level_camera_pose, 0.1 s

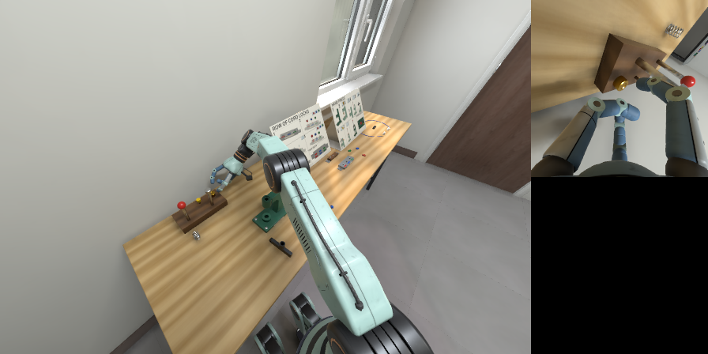R -208 570 563, -60 67 -43, -54 -74 -40, 46, tips 0 21 118, 31 18 147, -31 18 147. Base. Head -35 42. Camera 640, 0 67 74, 100 0 0
R448642391440567457446426460046t500500500i500500500m500500500 B500500500 E500500

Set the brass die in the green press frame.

R447643391439567457446426461046t500500498i501500501m499500501
